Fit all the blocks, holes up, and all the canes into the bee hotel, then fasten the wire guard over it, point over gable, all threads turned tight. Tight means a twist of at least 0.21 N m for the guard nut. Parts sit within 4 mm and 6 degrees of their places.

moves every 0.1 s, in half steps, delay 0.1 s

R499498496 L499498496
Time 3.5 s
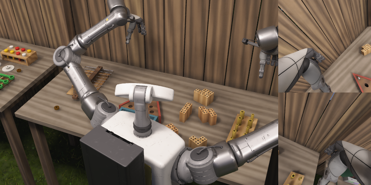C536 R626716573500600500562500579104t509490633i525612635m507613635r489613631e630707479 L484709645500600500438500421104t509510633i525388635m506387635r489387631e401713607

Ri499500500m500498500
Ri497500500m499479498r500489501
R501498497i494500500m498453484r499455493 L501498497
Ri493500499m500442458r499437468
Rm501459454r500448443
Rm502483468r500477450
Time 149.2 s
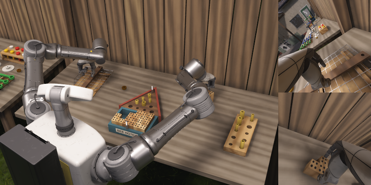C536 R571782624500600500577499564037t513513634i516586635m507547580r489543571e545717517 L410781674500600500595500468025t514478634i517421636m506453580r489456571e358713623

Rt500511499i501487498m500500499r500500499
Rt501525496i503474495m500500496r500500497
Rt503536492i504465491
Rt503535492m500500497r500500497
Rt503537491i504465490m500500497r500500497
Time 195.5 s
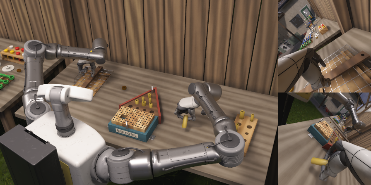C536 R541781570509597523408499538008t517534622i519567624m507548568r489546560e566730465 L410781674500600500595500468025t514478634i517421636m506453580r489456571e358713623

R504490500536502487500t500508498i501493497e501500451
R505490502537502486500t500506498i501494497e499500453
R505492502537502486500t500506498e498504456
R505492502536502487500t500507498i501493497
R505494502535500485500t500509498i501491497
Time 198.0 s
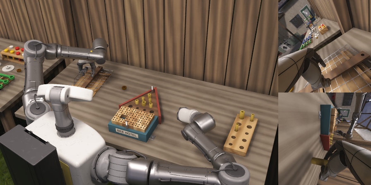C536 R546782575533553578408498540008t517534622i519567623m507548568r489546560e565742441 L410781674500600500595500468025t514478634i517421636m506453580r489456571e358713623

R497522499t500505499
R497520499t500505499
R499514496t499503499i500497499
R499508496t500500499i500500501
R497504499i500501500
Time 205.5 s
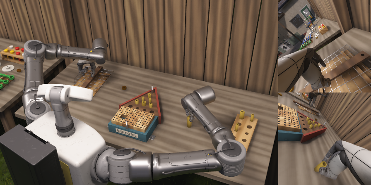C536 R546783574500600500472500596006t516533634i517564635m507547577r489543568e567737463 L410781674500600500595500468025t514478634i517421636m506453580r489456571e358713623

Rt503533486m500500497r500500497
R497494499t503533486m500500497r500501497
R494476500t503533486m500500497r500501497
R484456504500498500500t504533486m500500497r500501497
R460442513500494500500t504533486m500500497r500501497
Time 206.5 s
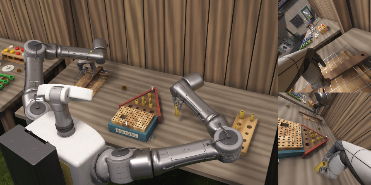C536 R529769581500600500462500593007t516533634i517564635m507548568r489546560e565731475 L410781674500600500595500468025t514478634i517421636m506453580r489456571e358713623

R398484536501484502500t503533486
R398484536503484501500t503533486
R398484536503484501500t503533486
R398486536501484502500t503533486
R398486536501484502500t503533486
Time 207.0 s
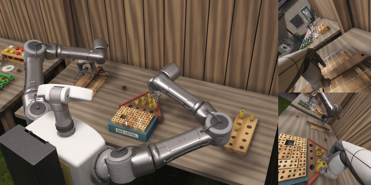C536 R499764592500600501448499585007t516533634i517564635m507548568r489546560e558729499 L410781674500600500595500468025t514478634i517421636m506453580r489456571e358713623

R399490534503484501500t503533486e458490580
R405500532503484501500t503533486
R416514527503486501500t503533486
R445524519503490501500t503533486
R475526507t503533486
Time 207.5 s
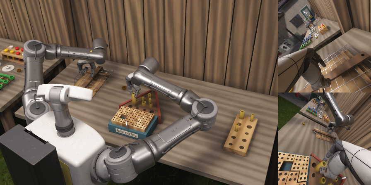C536 R476764601499600501437499578007t516533634i517564635m507548568r489546560e549729515 L410781674500600500595500468025t514478634i517421636m506453580r489456571e358713623

R494518500t503533486
R499506496t503533486
R499498496500500500500t503533486
Rt503533486
R501500497t503533486
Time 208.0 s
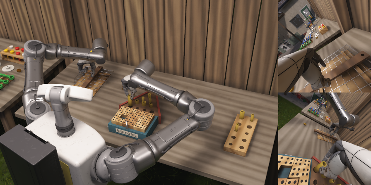C536 R473768602499600501436498577007t516533634i517564635m507548568r489546560e548731517 L410781674500600500595500468025t514478634i517421636m506453580r489456571e358713623

R502504499t503533486
R501508502t503533486
R500514500t503533486
R499516498t503533486
R500510496t503533486
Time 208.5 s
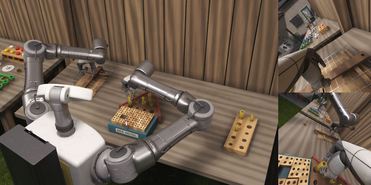C536 R473770603499600501436499577007t516533634i517564635m507548568r489546560e548733518 L410781674500600500595500468025t514478634i517421636m506453580r489456571e358713623

Rt503533486
Rt503533486
R499498498t503533486
Rt503533486
R499490498t503533486
R500482496t503533486
R500476496t503533486
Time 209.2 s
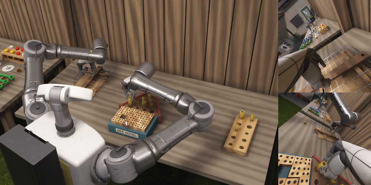C536 R473771603499600501436499577007t516533634i517564635m507548568r489546560e548733518 L410781674500600500595500468025t514478634i517421636m506453580r489456571e358713623

R501478497t503533486
R501486497t503533486
Rt503533486
Rt503533486
Rt503533486
Rt503533486
R499498498t503533486
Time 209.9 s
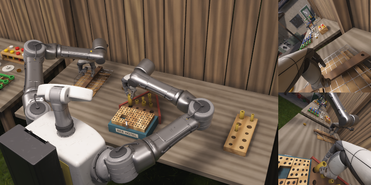C536 R473768603499600501436498577007t516533634i517564635m507548568r489546560e548731518 L410781674500600500595500468025t514478634i517421636m506453580r489456571e358713623

R499504498499500503500t503533486
R499512496t503533486
R500518496t502533486
R501518497t502533486
R501512497t502533486
Rt502533486
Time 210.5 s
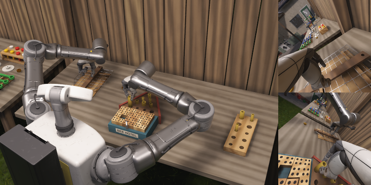C536 R473771603498600500436498577007t516533634i517564635m507548568r489546560e548734518 L410781674500600500595500468025t514478634i517421636m506453580r489456571e358713623

Rt502533486
Rt502533486
Rt502533486
Rt502533486
Rt502533486
Rt502533486
R500498496t502533486
Rt502533486
Rt502533486
Rt502533486
R501496497t502533486
R501490497t502533486
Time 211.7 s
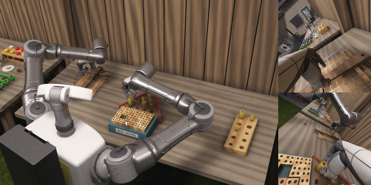C536 R473772603498600501436498577007t516533634i517564635m507548568r489546560e548734517 L410781674500600500595500468025t514478634i517421636m506453580r489456571e358713623

R499482498t502533486
R499478496t502533486
R500480496t502533486
R501486497t502533486
Rt502533486
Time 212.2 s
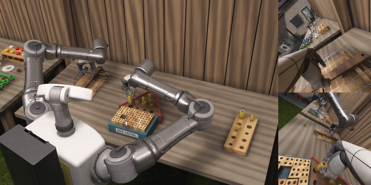C536 R473768603498600501436498577007t516533634i517564635m507548568r489546560e548732517 L410781674500600500595500468025t514478634i517421636m506453580r489456571e358713623

Rt502533486
Rt502533486
R500500496t502533486
R500508496t502533486
R499516496t502533486
R499520496t502533486
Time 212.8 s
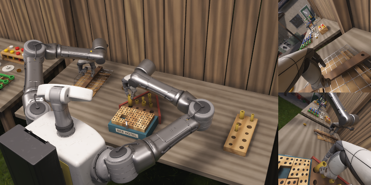C536 R473769603498600501436498577007t516533634i517564635m507548568r489546560e548732517 L410781674500600500595500468025t514478634i517421636m506453580r489456571e358713623

R499518496t502533486
Rt502533486
R501502497502500499500t502533486
R501498497t502533486
Rt502533486
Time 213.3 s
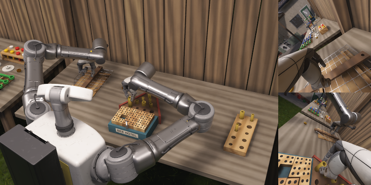C536 R473772603498600501436498577007t516533634i517564635m507548568r489546560e548734517 L410781674500600500595500468025t514478634i517421636m506453580r489456571e358713623

R501500497t502533486
R501520497t502533486
R499542496t501526491i505474489
R499546496t500509497i501491497
R501534497t500499500i500501500e501518502
R501516497
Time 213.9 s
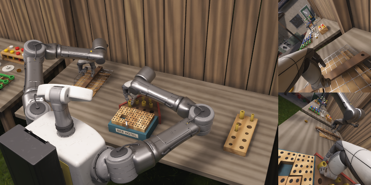C536 R473780603498600501436498577008t516532634i517565636m507548568r489546560e548740517 L410781674500600500595500468025t514478634i517421636m506453580r489456571e358713623

hold
Rt500500499i500500499
R501496497t500498500i500502500
R501476497t499494500i500508500m500499503r500499503
R503452497t499494500i500509500m500500505r500499506
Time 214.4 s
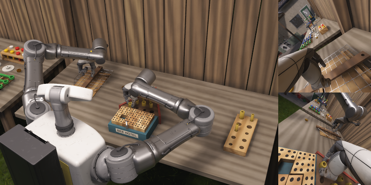C536 R473781603498600501436498577012t515530634i517568635m507548568r489546560e549740517 L410781674500600500595500468025t514478634i517421636m506453580r489456571e358713623

R515440490500502500500t499497501i499505500m500497506r500499506
R536442482500504500500t500503501i499499500m499499510r500498508
R567462473500506500500t500505499i500495499m499500507
R593480465500508500500t501514497i502486497m500501502r500499501
R606494458497510499500t500501500i500499500m500501502r500500501
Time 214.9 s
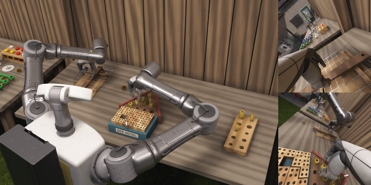C536 R483769599498600501439498579014t515529634i516572635m507547579r489544570e552733511 L410781674500600500595500468025t514478634i517421636m506453580r489456571e358713623

R608496457497510499500
R606496458499510498500e532492421
R606496458500510500500
R606496458500510500500
R607496460499510498500
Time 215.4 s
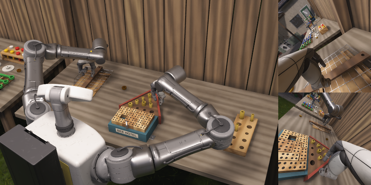C536 R514768588499600501447498585014t515529634i516572635m507547581r489544571e563732486 L410781674500600500595500468025t514478634i517421636m506453580r489456571e358713623

R608498459497510499500
R604498458497510499500
R606496458500510500500
R604496458500510500500e505492447
R606496458499510498500
